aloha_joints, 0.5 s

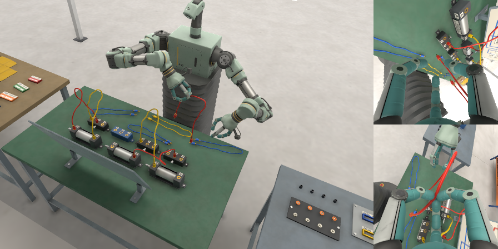R joints 94 15 -73 111 -110 72 -96, 411 154 386, 6 70 -71, 100 -9 0, 6, tips 0 -12 132, 8 6 132, -9 7 131. L joints 29 54 1 113 141 -133 -105, 428 333 240, 18 -52 -84, 96 -10 27, 40, tips 0 29 147, 24 -14 147, -24 -14 146. Torso joints 436. Base. Camera 1345 552 1234, -65 -27 -71, -44 90 6
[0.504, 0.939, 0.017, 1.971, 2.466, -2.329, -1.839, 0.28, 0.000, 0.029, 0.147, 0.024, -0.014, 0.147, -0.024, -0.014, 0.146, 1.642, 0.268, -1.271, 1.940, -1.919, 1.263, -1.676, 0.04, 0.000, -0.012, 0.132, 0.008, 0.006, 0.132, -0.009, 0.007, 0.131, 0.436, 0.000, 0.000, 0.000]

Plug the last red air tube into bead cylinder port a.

[0.509, 0.939, 0.011, 1.976, 2.464, -2.328, -1.832, 0.29, 0.000, 0.028, 0.147, 0.024, -0.014, 0.147, -0.024, -0.014, 0.146, 1.641, 0.275, -1.269, 1.945, -1.917, 1.262, -1.678, 0.00, 0.000, -0.008, 0.130, 0.005, 0.003, 0.129, -0.005, 0.004, 0.128, 0.436, 0.000, 0.035, 0.002]
